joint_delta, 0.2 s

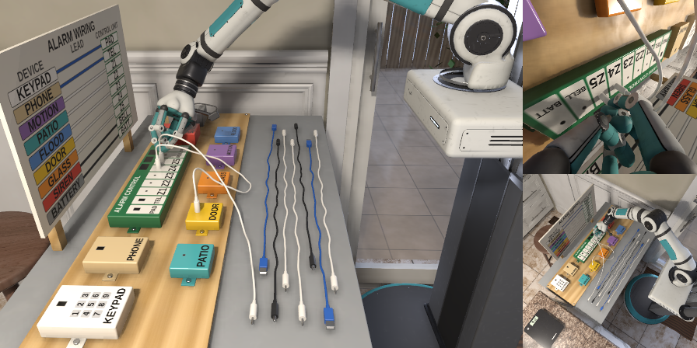R joints 16 60 73 55 54 -76, 764 -33 915, 31 60 -74, 83 21 52, 15, tips 0 32 89, 7 -2 142, -1 -7 126, -4 6 142, 17 5 105. Torso joints 733. Base. Camera 472 915 1377, 4 -87 -49, -100 -4 -1

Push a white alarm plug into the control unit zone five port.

R499495502497502505502t500496512i486505489m491494486r508490491l503502489 B500500500
